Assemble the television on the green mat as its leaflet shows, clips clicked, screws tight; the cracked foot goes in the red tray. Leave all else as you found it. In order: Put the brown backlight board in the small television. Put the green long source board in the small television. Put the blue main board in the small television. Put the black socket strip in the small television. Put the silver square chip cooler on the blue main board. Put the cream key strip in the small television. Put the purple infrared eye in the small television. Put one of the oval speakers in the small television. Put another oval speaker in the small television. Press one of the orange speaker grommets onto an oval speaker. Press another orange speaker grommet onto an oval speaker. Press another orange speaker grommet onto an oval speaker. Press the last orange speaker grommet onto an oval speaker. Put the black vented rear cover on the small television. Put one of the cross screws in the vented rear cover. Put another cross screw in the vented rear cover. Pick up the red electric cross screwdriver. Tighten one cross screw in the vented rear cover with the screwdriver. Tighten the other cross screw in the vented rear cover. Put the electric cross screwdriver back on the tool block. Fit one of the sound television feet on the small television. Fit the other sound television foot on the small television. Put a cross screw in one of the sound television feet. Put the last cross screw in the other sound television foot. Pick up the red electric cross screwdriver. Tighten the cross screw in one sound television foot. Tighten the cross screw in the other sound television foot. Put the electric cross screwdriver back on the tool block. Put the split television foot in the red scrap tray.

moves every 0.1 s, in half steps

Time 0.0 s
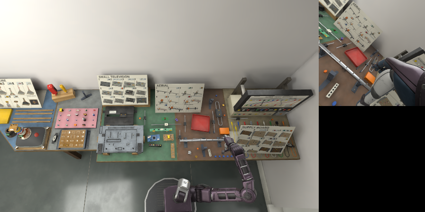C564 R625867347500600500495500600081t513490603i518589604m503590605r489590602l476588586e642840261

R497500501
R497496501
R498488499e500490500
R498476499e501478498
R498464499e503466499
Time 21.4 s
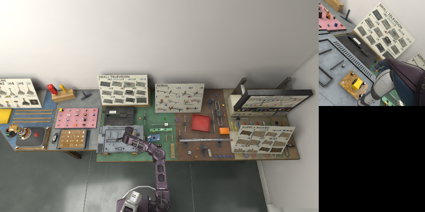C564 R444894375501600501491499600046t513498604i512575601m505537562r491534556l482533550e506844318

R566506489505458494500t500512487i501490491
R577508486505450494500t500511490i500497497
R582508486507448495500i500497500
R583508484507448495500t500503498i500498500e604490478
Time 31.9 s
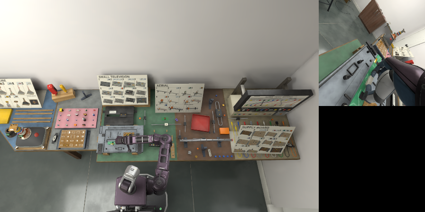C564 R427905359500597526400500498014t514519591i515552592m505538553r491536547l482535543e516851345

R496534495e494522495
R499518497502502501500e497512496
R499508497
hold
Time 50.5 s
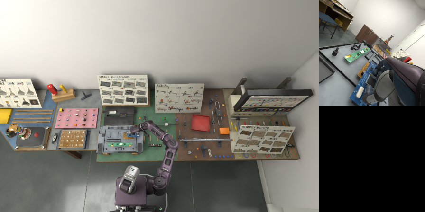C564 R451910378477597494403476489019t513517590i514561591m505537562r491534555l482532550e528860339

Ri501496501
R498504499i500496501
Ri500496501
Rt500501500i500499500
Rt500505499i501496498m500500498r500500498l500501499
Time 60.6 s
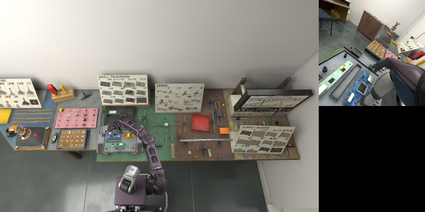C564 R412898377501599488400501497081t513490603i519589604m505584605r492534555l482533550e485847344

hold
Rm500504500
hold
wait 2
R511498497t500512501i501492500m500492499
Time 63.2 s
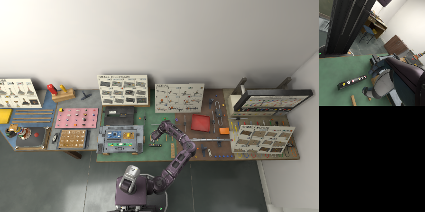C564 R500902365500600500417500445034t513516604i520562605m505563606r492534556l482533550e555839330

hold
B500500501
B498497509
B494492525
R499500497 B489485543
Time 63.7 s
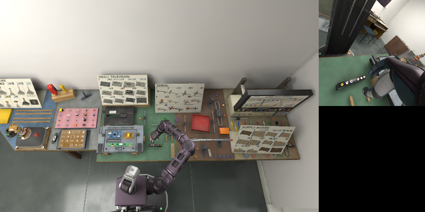C564 R498902365500600500418500443034t513516604i520562605m505563606r492534556l482533550e554839331

B486481556
B484478564
B484477568
B485478563
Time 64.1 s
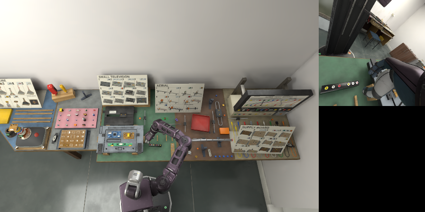C564 R487902363500600500430500428034t513516604i520562605m505563606r492534556l482533550e548839340

B487482554
B490486542
B494492524
hold
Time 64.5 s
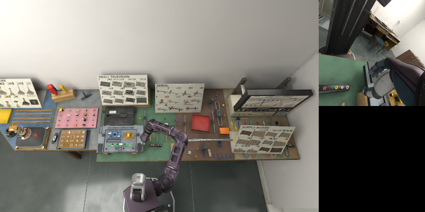C564 R479902360500600500440500420034t513516604i520562605m505563606r492534556l482533550e542839346

hold
hold
hold
hold
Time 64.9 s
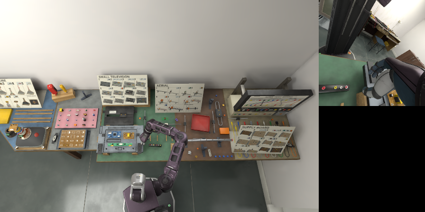C564 R479902361500600500440500420034t513516604i520562605m505563606r492534556l482533550e542839346

R505502498500494500500
R513506498500488500500e496494503
R525512495500476500500e499486502
R539516495500464500500e493480505
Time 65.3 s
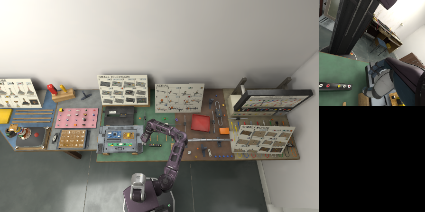C564 R481903360500600500446500416034t513516604i520562605m505563606r492534556l482533550e542838346

R551522493500452500500e490480506
R557526494500446500500e491478504
R556526493500448500500e491480504
R547522495500454500500e488482505
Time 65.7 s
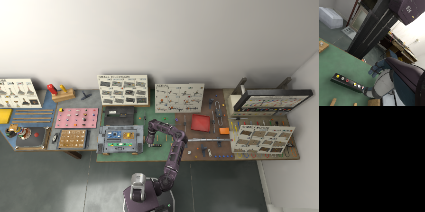C564 R492908359500600500477500403034t513516604i520562605m505563606r492534556l482533550e540834347

R534514495500466500500e491486504
R522508496500478500500
hold
hold
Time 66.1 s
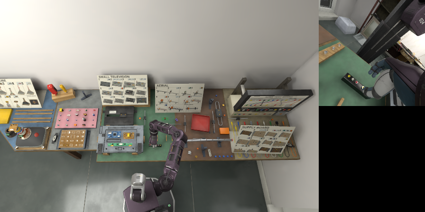C564 R497910359499600500494500400034t513516604i520562605m505563606r492534556l482533550e539833348

R499500497501500498500
hold
hold
hold
hold
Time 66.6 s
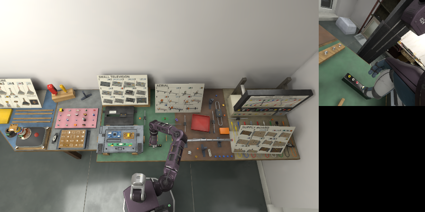C564 R497911359500600500494500400034t513516604i520562605m505563606r492534556l482533550e539833348

R498506499
R498518499
R498536499
R500550500
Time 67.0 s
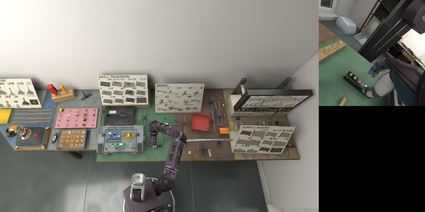C564 R497915359500600500494500400034t513516604i520562605m505563606r492534556l482533550e538835348

R501556498
R501552498
R499540497e484518501
R499526497e488510501
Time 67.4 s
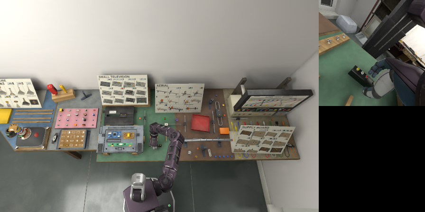C564 R497925359500600500494500400034t513516604i520562605m505563606r492534556l482533550e535841348

hold
hold
hold
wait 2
Rt500511500i500489500m500488499
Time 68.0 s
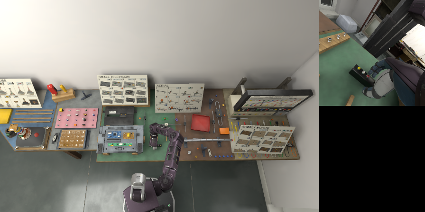C564 R497926359500600500494500400034t513516604i520562605m505563606r492534556l482533550e534842348

hold
Rt500503500i500498500m500498499
Rt501513496i499496498m500494497r500500498l500500499
Rt502524490i498490496m499489495l501500498
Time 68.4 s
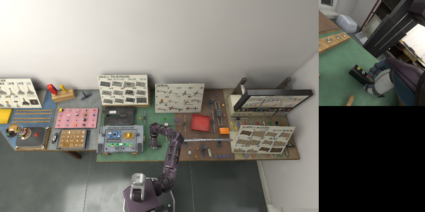C564 R497926359500600500494500400017t513525604i520555605m505555604r492534555l482533550e534842348

Rt504532484i498484494m499483493r500500497
Rt503529486l501500498
Rr500500498l500500498
R499494497r500500498l500500498
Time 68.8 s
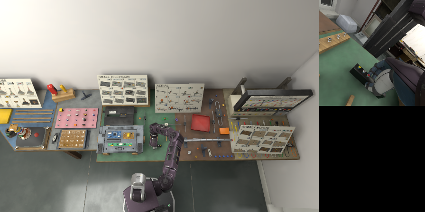C564 R497926359500600500494500400012t513528603i520553604m505552604r492534552l483533547e534842348

R499482497r500500498l500500498
R498458499t503528486i498486495m500486493r500500498
R496430498t503527487r500500498l500501498
R489410499500508500500
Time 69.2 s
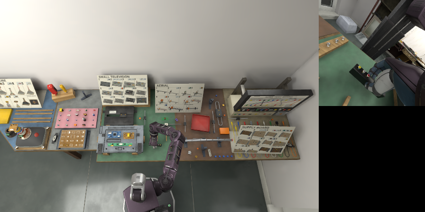C564 R497919359500600500494500400012t513528603i520553604m506552604r492534550l482533545e537837348

R478402500500522500500t502525488i498488496m498487494r500501498e524446497
R469412499500532500500t502524489m498488494l500501499e520450497
R462436498500538500500t502523490i498489497m499488495
R460462499498540499500i498489496r499501499
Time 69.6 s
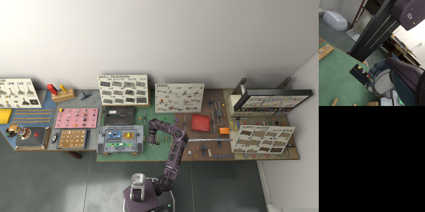C564 R492902359500600501476501403012t513528603i520553605m505552604r492534548l482534543e541828347

R459480501498542499500t502522491l500501499
R456488502500542500500t502521491m499489495
R453494500502544501500t501520492i498490497r500501499
R451498499502550501500i499491497e500496500
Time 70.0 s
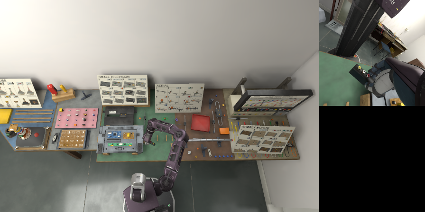C564 R484899360501600500450501414012t513528603i520553605m506553605r491535547l482535543e541828347

R448500500499554502500e497494501
R445498501499556502500e500496500
R443500502500558500500t502520492e503504499
R441498501502558501500e500502500
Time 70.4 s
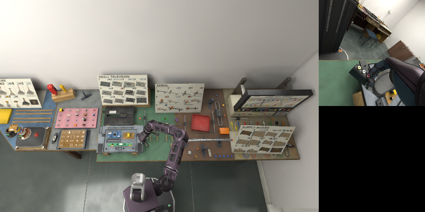C564 R474899361501600500422500438013t513527603i520553605m506553605r492536547l482535542e541827347

R442498499502558501500
R442498499502558501500
R443498502502558501500
R443500502502558501500
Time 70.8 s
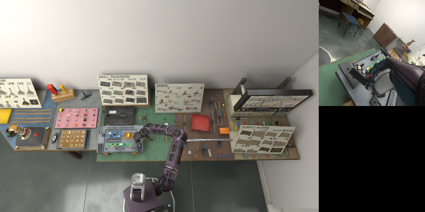C564 R462899361500600500404500472013t513527603i520553605m506553605r492536547l482535542e538824348

R443498502503558499500e448454509
R446498499500552500500e431440507
R458496498502542501500e425434501
R471496503502532501500e428436496
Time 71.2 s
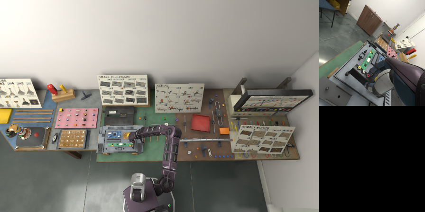C564 R453899362500600500400500503013t513527603i520553605m506553605r492536547l482535542e525813350

R476498494498524499500e452470497
R474498493497524501500e502526505
R465498498500536500500e530572511
R455494508502550501500
